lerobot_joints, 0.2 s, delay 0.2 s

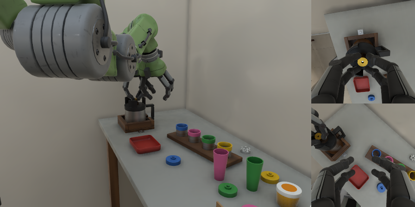R joints -29 -22 87 43 140 102 -110, 542 20 1040, 42 7 -91, 28 -96 5, 42, tips 18 -29 147, 18 29 147, -18 29 147, -18 -29 147. L joints 1 30 13 69 60 -147 -159, 604 203 988, 0 0 -100, 79 -61 0, 10, tips 18 14 146, 18 -12 146, -18 -13 146, -18 13 146. Torso joints 816. Base. Camera -177 -555 1258, 74 61 -27, 63 -77 0
{"right_j1.pos": -29.2, "right_j2.pos": -21.8, "right_j3.pos": 87.2, "right_j4.pos": 42.7, "right_j5.pos": 140.5, "right_j6.pos": 101.5, "right_j7.pos": -110.0, "right_grip.pos": 33, "right_thumb_x.pos": 18.4, "right_thumb_y.pos": -29.1, "right_thumb_z.pos": 146.8, "right_index_x.pos": 18.4, "right_index_y.pos": 28.8, "right_index_z.pos": 146.7, "right_middle_x.pos": -18.4, "right_middle_y.pos": 28.8, "right_middle_z.pos": 146.7, "right_ring_x.pos": -18.4, "right_ring_y.pos": -28.8, "right_ring_z.pos": 146.7, "left_j1.pos": 0.6, "left_j2.pos": 29.9, "left_j3.pos": 13.5, "left_j4.pos": 69.0, "left_j5.pos": 59.5, "left_j6.pos": -147.1, "left_j7.pos": -158.7, "left_grip.pos": 8, "left_thumb_x.pos": 18.4, "left_thumb_y.pos": 13.7, "left_thumb_z.pos": 146.3, "left_index_x.pos": 18.4, "left_index_y.pos": -12.4, "left_index_z.pos": 146.4, "left_middle_x.pos": -18.4, "left_middle_y.pos": -12.7, "left_middle_z.pos": 146.5, "left_ring_x.pos": -18.4, "left_ring_y.pos": 12.7, "left_ring_z.pos": 146.4, "t1.pos": 815.7, "forward.pos": 0.0, "left.pos": 0.0, "turn_left.pos": 0.0}

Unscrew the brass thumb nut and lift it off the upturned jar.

{"right_j1.pos": -29.2, "right_j2.pos": -21.8, "right_j3.pos": 87.1, "right_j4.pos": 42.7, "right_j5.pos": 140.5, "right_j6.pos": 101.5, "right_j7.pos": -110.0, "right_grip.pos": 33, "right_thumb_x.pos": 18.4, "right_thumb_y.pos": -28.9, "right_thumb_z.pos": 147.3, "right_index_x.pos": 18.4, "right_index_y.pos": 29.3, "right_index_z.pos": 146.8, "right_middle_x.pos": -18.4, "right_middle_y.pos": 29.3, "right_middle_z.pos": 146.8, "right_ring_x.pos": -18.4, "right_ring_y.pos": -29.3, "right_ring_z.pos": 146.8, "left_j1.pos": 0.6, "left_j2.pos": 30.0, "left_j3.pos": 12.0, "left_j4.pos": 69.3, "left_j5.pos": 57.4, "left_j6.pos": -144.3, "left_j7.pos": -160.7, "left_grip.pos": 9, "left_thumb_x.pos": 18.4, "left_thumb_y.pos": 14.4, "left_thumb_z.pos": 146.6, "left_index_x.pos": 18.4, "left_index_y.pos": -13.7, "left_index_z.pos": 146.8, "left_middle_x.pos": -18.4, "left_middle_y.pos": -13.9, "left_middle_z.pos": 146.9, "left_ring_x.pos": -18.4, "left_ring_y.pos": 13.9, "left_ring_z.pos": 146.8, "t1.pos": 815.7, "forward.pos": 0.0, "left.pos": 0.0, "turn_left.pos": 0.0}
